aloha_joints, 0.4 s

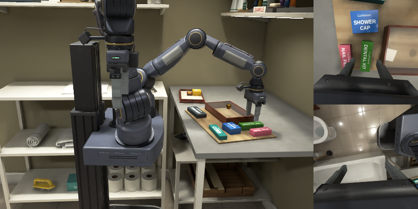R joints 60 -26 -13 94 -11 92 -75, 67 -484 329, 0 0 -100, 0 100 0, 110. L joints -22 57 -13 61 -9 68 31, 597 71 76, 0 0 -100, -23 97 0, 61. Torso joints 499. Base. Camera 177 -1148 531, -3 95 -32, 100 3 1
[-0.392, 1.001, -0.236, 1.070, -0.152, 1.181, 0.547, 0.55, 1.054, -0.462, -0.221, 1.643, -0.200, 1.612, -1.311, 1.00, 0.499, 0.000, 0.000, 0.000]

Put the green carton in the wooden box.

[-0.389, 0.996, -0.236, 1.076, -0.153, 1.178, 0.543, 0.55, 1.054, -0.461, -0.220, 1.643, -0.200, 1.612, -1.311, 1.00, 0.499, 0.000, 0.000, 0.000]
